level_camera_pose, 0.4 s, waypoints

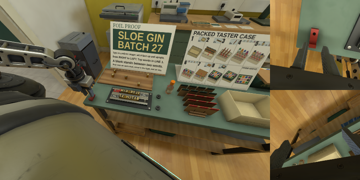R 418 196 -43, 0 100 0, -85 0 52, 110. L -250 397 284, 1 100 0, 98 -1 -20, 29. Base. Head 31 52. Camera 452, 0 79 62, 100 0 0
R604549239500600500415500552110 L438599321501600500598499480029 B500500500 E500500

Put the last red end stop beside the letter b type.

L436600321501600500599499484029
